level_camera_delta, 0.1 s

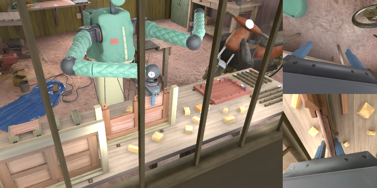R 57 826 1214, -1 100 0, -43 0 90, 28. L 519 756 2230, 0 100 0, 86 0 51, 110. Base. Camera 1038, 0 54 84, 100 0 0

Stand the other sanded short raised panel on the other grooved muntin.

R500498501500500500500 L499500501500500500500 B500500500
